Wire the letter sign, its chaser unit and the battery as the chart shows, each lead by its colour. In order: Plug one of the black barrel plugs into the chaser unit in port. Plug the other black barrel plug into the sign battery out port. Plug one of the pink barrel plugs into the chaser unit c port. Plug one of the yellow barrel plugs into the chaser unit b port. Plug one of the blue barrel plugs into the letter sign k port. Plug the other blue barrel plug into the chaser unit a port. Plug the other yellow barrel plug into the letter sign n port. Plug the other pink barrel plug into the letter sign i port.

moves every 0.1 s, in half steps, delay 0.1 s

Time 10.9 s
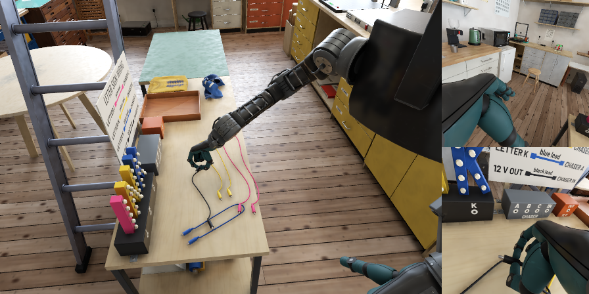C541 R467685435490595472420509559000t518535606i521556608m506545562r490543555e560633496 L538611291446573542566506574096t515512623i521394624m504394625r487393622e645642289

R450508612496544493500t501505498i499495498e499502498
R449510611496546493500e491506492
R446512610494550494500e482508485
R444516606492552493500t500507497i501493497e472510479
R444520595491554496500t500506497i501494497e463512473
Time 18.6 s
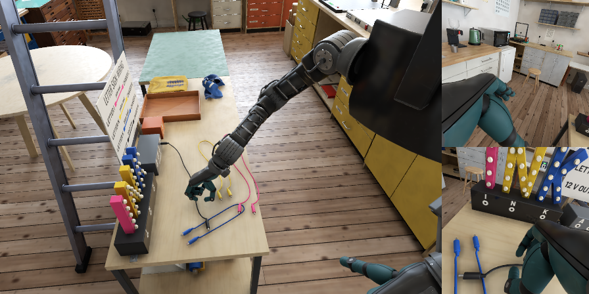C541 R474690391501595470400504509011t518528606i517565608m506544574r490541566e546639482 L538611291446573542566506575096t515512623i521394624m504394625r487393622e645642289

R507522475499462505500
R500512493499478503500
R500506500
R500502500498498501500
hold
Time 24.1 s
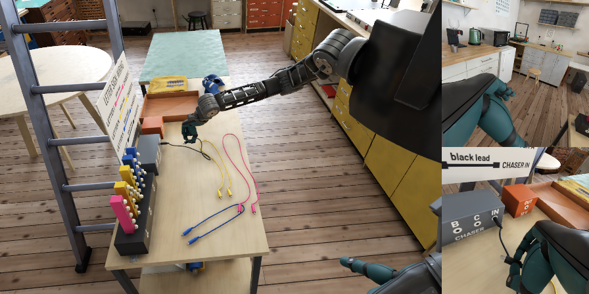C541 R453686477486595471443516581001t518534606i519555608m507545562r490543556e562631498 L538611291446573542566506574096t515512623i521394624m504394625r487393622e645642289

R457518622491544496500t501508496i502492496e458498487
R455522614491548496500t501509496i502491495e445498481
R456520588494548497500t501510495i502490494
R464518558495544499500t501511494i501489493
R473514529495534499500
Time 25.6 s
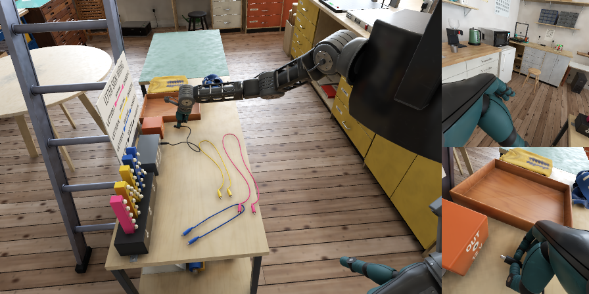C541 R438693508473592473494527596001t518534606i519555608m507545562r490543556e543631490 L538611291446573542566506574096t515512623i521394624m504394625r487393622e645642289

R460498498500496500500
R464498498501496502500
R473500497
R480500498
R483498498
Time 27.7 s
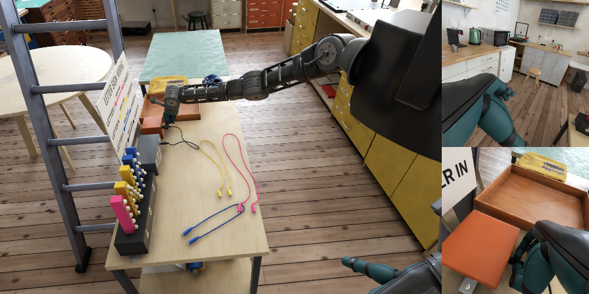C541 R424693507474592472492527596000t514536606i519556608m507545562r490543556e526625480 L539611291447573542567506574096t515512623i521394624m504394625r487393622e645642289

R478488494
hold
R484492496t503511494i502488493
R495496499t500499500i500499500
R504500500499502503500t500498500i499502500
R512506497499506505500t500496501i499504499
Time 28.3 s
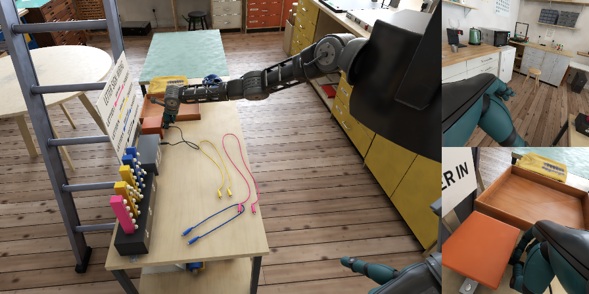C541 R423693507472592472492527596002t514535606i519557609m507545562r490543556e528626481 L538611291446573542566506575096t515512623i521394624m504394625r487393622e645642289

R525510495500510507500t500496500i499504499
R532512495499514510500
R527508498500512507500t500501499e536514518
R513504499500506504500t501502500i500502500m500499502r500499502
Rt502501501i500501500m500499506r500499505
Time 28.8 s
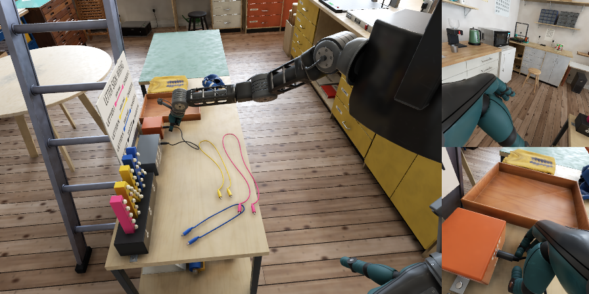C541 R429695506465590474499527596006t514532606i518561608m507545562r490543556e536630485 L538611291446573542566506574096t515512623i521394624m504394625r487393622e645642289

Rt503500501r500499505
Rm500500506r500499506
Rt502500500m500500506r500499505
R503498501t501497500i500503500
R515484498502490499500m500500503
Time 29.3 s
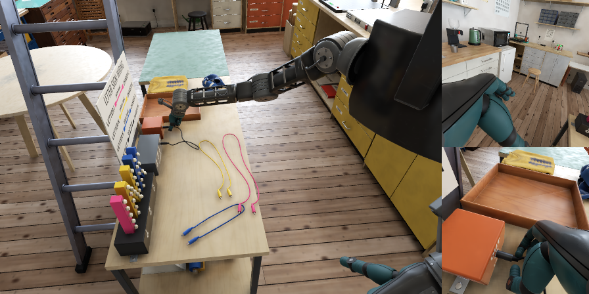C541 R429694506464590474499527596007t517531606i518563608m507544573r490541565e537630486 L538611291446573542566506574096t515512623i521394624m504394625r487393622e645642289

R532468491503478498500r500500501
R554460469506468499500
R570460446506462499500i499500499
R580468419503462498500
R581476405503466498500e582504529
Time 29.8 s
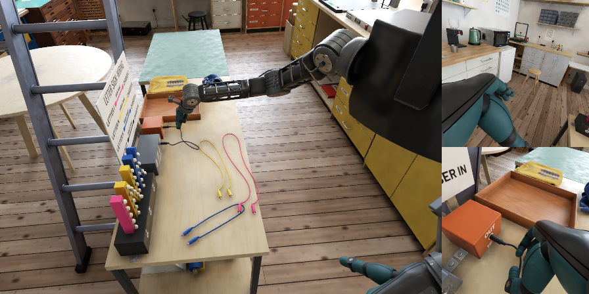C541 R441686498471591471476523594010t517529607i517565608m507544574r490541566e551631494 L538611291446573542567506574096t515512623i521394624m504394625r487393622e645642289

R580484398504468500500e572504521
R578490395504470500500e563504512
R576496391503472501500e554504506
R575498390503474501500e544502504
R573502391503474501500e536504502
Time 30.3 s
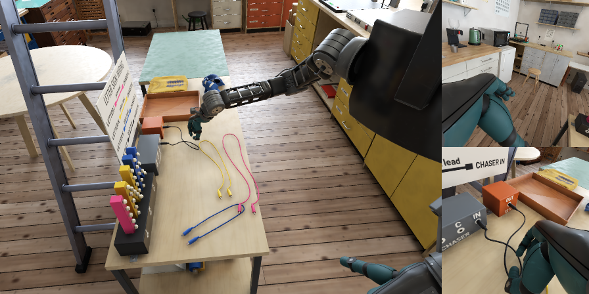C541 R464683468480593468449518584010t517529607i517565608m507544574r490541566e571632499 L538611291446573542566506574096t515512623i521394624m504394625r487393622e645642289

R570502390503474501500e529506497
R569506388503474501500e520506495
R569506388503474501500e512506493
R569510388503474501500e506510490
R569512388503474501500e499514487
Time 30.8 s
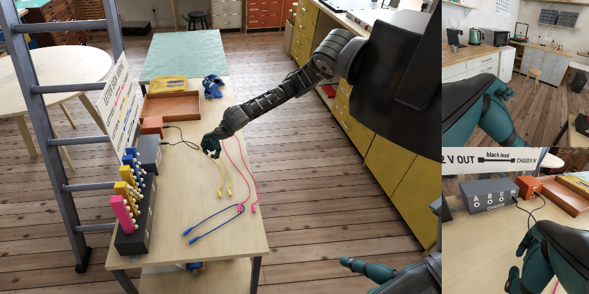C541 R481684442486594468433514573010t517529607i517565608m507544574r490541566e576634498 L538611291446573542566506574096t515512623i521394624m504394625r487393622e645642289

R567514387503472501500e492518482
R567516387504470502500e489522476
R565518388504468502500e487524473
R564524391504466502500e486524471
R555528403505462504500e483520475
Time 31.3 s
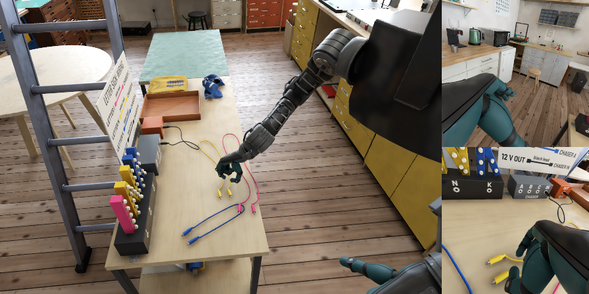C541 R501689410493595469414510550010t517529607i517565608m507544574r490541566e573640491 L538611291446573542566506575096t515512623i521394624m504394625r487393622e645642289

R544528421503462505500e484512484
R529524451502466503500
R515520478501474502500
R503512494501486502500
hold
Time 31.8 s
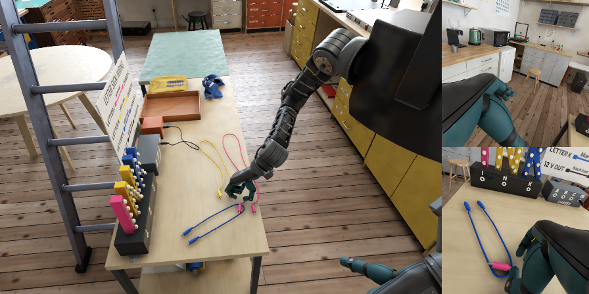C541 R508695398497596471404505527010t517529607i517565608m507544574r490541566e570641490 L538611291446573542566506574096t515512623i521394624m504394625r487393622e645642289

hold
R500500500
R500502500499498498500
R498512492498494497500
R495524484499490494500
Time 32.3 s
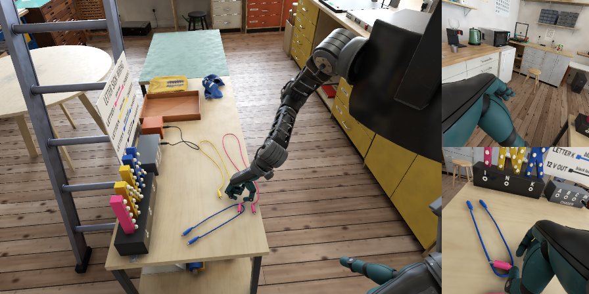C541 R508696397499595470403507524010t517529607i517565608m507544574r490541566e569641490 L538611291446573542566506574096t515512623i521394624m504394625r487393622e645642289

R494526482499488494500
R496524486499490494500
R498520492
R500514496
R502508499
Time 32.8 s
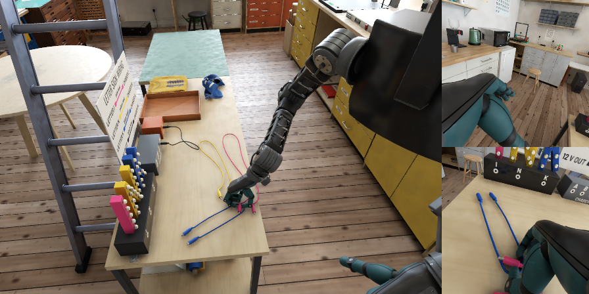C541 R507701394505595470402511518010t517529607i517565608m507544574r490541566e567642488 L538611291446573542566506574096t515512623i521394624m504394625r487393622e645642289

hold
hold
Rt500505500i500496501
hold
Ri500495500
Ri501494500
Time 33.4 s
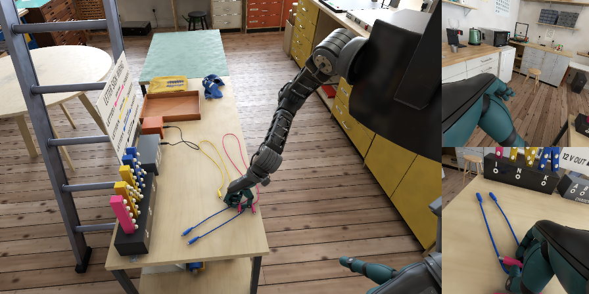C541 R507701394504595469402510518005t517533607i518563608m507544574r490541566e567642488 L538611291446573542566506574096t515512623i521394624m504394625r487393622e645642289

Rt500501500i501494500
Rt500501500i501494500
Rt500497500i500494500
Rt500498500i500499499
Rt501504498i501495497m500500499r500500499
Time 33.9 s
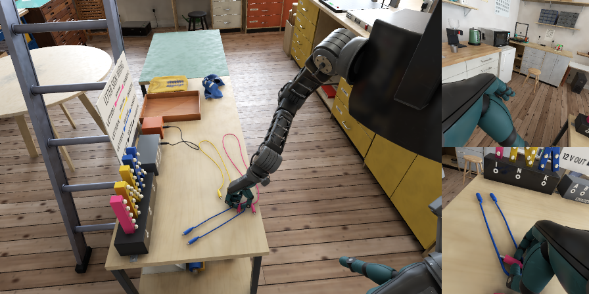C541 R507701394504595469402510518003t517533607i518556609m507544574r490541566e567642488 L538611291446573542566506574096t515512623i521394624m504394625r487393622e645642289

Rt501510496i502492495m500500497r500500497
Rt501512494i502489494
R502504499m500500497r500500497
Rm500500497r500500497
Rm500500497
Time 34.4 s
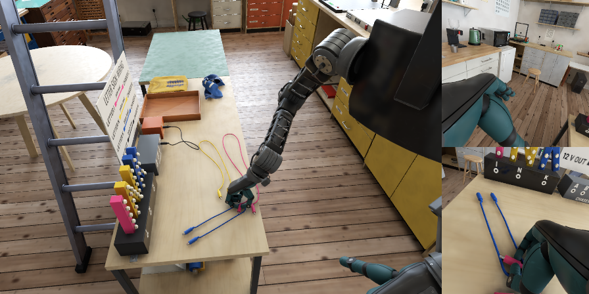C541 R507702394504595469402510518000t518535606i519556608m507544571r490541563e567642488 L538611291446573542566506574096t515512623i521394624m504394625r487393622e645642289

Rm500500497r500500497
hold
Ri502489494m500500497r500501497
hold
R503500501m500500497r500501498
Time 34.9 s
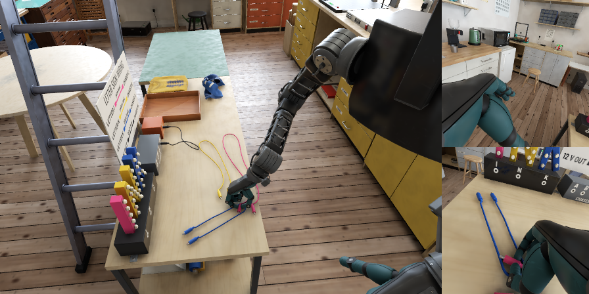C541 R507702394504595469402510518000t518535606i519556608m507544566r490541558e567642488 L538611291446573542566506574096t515512623i521394624m504394625r487393622e645642289

R501488502500506500500
R497474506501516502500
R487454521500528504500t501508496i502492495m500501499r500501499e511506496
R473442541501538506500t500505498i501494497e511504498
R453444567504544507500t501506497e510500501
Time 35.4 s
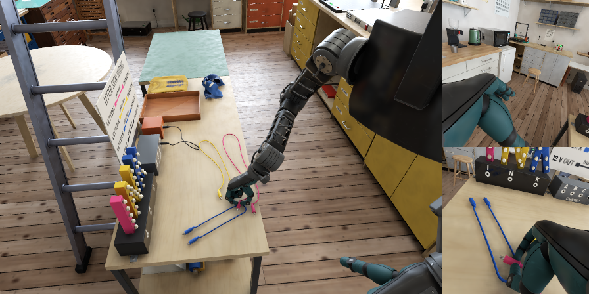C541 R505695397498595469406508532001t518535606i519556608m507545563r490543556e569643487 L538611291446573542566506574096t515512623i521394624m504394625r487393622e645642289

R437452587506548506500t501507497i501493496e507496505
R427466598506546506500t501508496i502492495e504494507
R423478602505542504500t501510495i502491494e500494507
R421490603505540504500t501511495i501490494e494496506
R421496603506538506500i501489493e489498502
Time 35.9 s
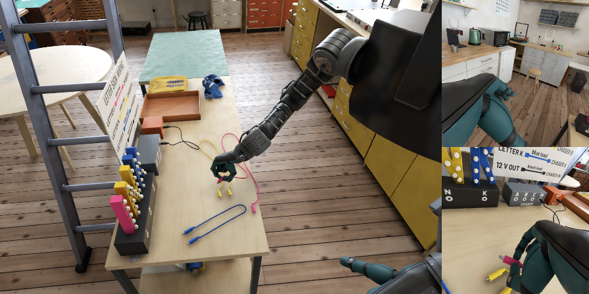C541 R487685421482596477425503567001t518535606i520556608m507545563r490543556e570642489 L538611291446573542566506574096t515512623i521394624m504394625r487393622e645642289

R419500600506538506500t501511494e482502497
R416504599505536504500e473504490
R415510597506538503500e466506485
R415514597506540503500e456506477
R412518592506542503500e446508467
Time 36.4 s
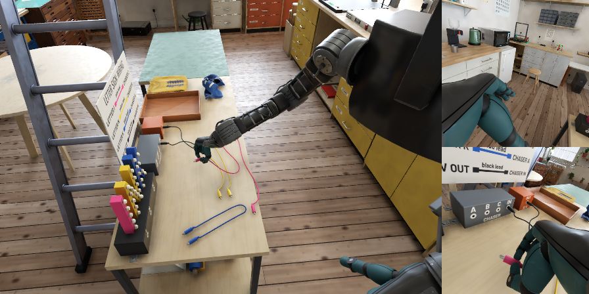C541 R467686445474596487449498586000t518535606i519556608m507545563r490543556e565642487 L538611291446573542566506575096t515512623i521394624m504394625r487393622e645642289

R410522584508544502500e434508457
R418524566509544504500e428508447
R432524546509542504500e429506442
R454520524505532501500
R472514507504522500500
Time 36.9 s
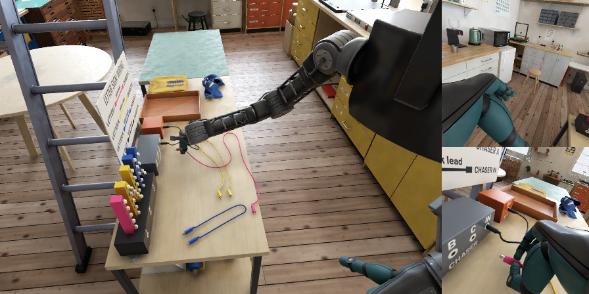C541 R446691466470595504486491599001t518535606i519556608m507545563r490543556e548644475 L538611291446573542566506575096t515512623i521394624m504394625r487393622e645642289

R487506501
R496502498503504501500t500508496i501491495
Rt500505498i501494497
hold
R497500499
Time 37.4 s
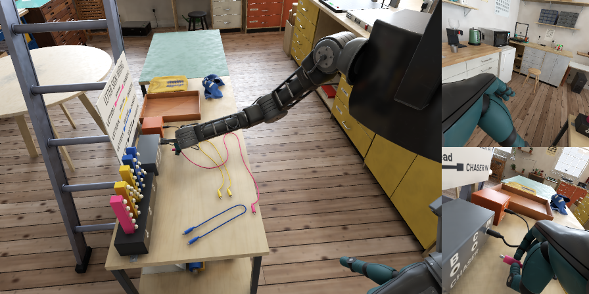C541 R442693467470595509496489599001t517535607i518556609m507545563r490543556e543644470 L538611291446573542566506574096t515512623i521394624m504394625r487393622e645642289

R484500500500498500500
R469500499500496500500
R460498498500496500500
R461498497500496500500
R468498497
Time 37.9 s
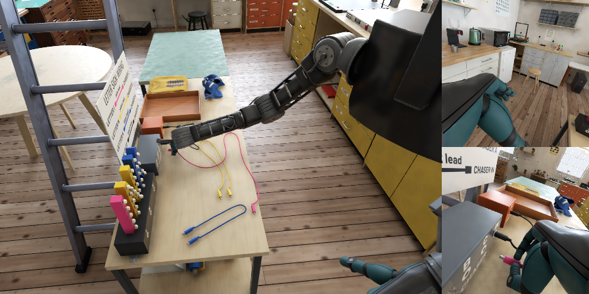C541 R436693467470595509494489599001t517535607i519556609m507545563r490543556e537643467 L538611291446573542566506575096t515512623i521394624m504394625r487393622e645642289

R478498499
R483498498
R485498497
R486500499
R487498498
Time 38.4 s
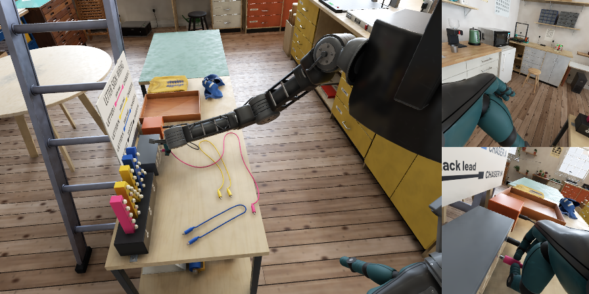C541 R431693466470595508493489599001t517535607i519556609m507545563r490543556e534641464 L538611291446573542566506575096t515512623i521394624m504394625r487393622e645642289

R490498499t501506497i502493496
Rt502508496i502492495
Ri502491494
Rt502510495i501490494
R495496499t502513493i501487491
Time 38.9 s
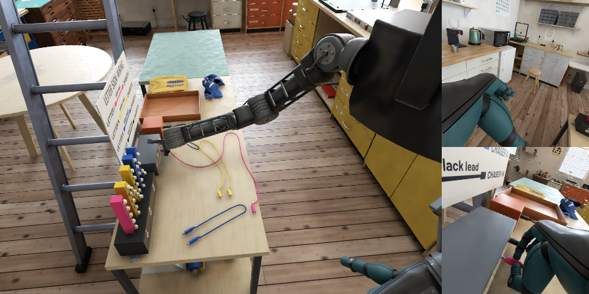C541 R430693466470595509494489599000t516535606i520556609m507545563r490543556e533641463 L538611291446573542566506574096t515512623i521394624m504394625r487393622e645642289

R489494497t503519488i502481486m500500501r500500501
R485492497t504521487i503480485
R479490496
R474490494i504479484m500500499r500500499
R472490495
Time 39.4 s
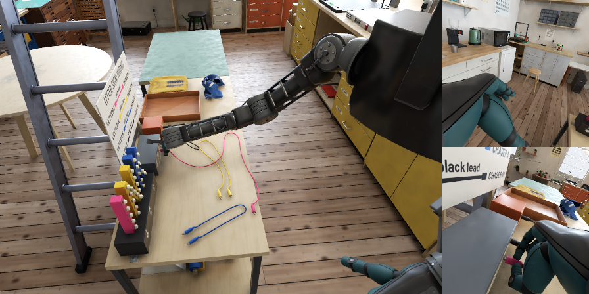C541 R429693466471595509494489599000t515536606i519556609m507545564r490543556e532640462 L538611291447573542566506574096t515512623i521394624m504394625r487393622e645642289

R470490496
R476492495
hold
hold
hold
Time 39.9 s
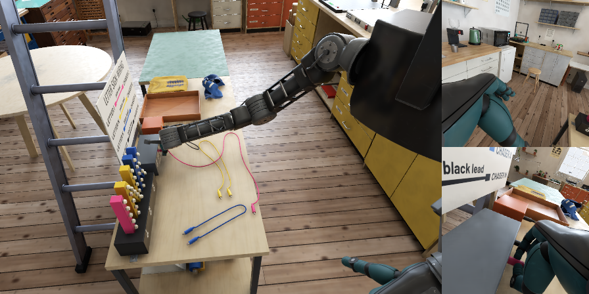C541 R427693466471595509494489599000t513536606i519556609m507545563r490543555e530639461 L539611291447573542567506574096t515512623i521394624m504394625r487393622e645642289

R490494499t503511494i502488493
R500500500t500499500i500499500
R506504499498500504500t500498500i499502500
R515506498499504505500t500496500i497504499
R527512498501508509500t500496500i499504499
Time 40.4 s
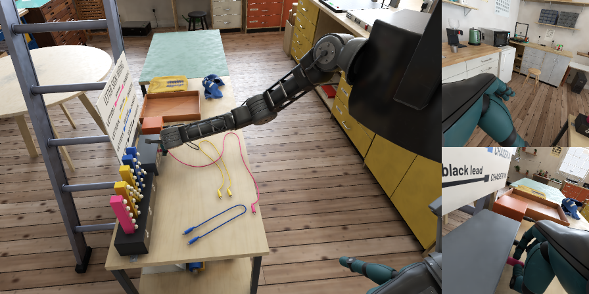C541 R428693466469595508494490599002t513534606i519558609m507545563r490543555e532640462 L538611291446573542566506575096t515512623i521394624m504394625r487393622e645642289

R530514499499508510500
R518508499500504507500t500501500i499501500
R505502501t501501501i499502500m500499503r500499503
Rt502501501m500498507r500499505e499496505
Rt503500500i500501499m500498507r500499505
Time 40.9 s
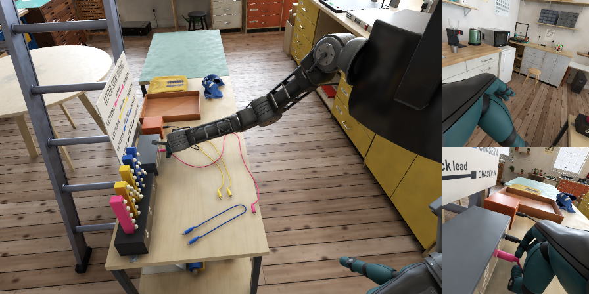C541 R432695466464593509499490599006t515533606i518562609m507544566r490542558e536643464 L538611291446573542566506575096t515512623i521394624m504394625r487393622e645642289

Rt503500500m499500506r500499506
Ri500499500m499501505r500499505
Rr500499504
R509490499497494499500t501496500i499503500m500500502
R523474496496480498500
